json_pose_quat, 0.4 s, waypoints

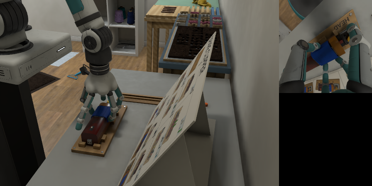R 415 -26 859, 0 0 -100, 99 14 0, 61, tips 0 -37 147, 89 -29 145, 23 32 147, -23 32 147, -112 -36 129. Base. Camera 788 -694 1364, -30 82 -50, 94 34 0
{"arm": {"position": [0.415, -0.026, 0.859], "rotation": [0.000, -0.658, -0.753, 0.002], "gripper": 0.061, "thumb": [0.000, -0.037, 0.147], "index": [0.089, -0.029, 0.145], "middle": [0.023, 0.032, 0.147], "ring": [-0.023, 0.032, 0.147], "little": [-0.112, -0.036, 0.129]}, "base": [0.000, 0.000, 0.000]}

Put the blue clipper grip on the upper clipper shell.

{"arm": {"gripper": 0.072, "thumb": [0.000, -0.043, 0.146], "middle": [0.026, 0.036, 0.147], "ring": [-0.026, 0.036, 0.147]}}
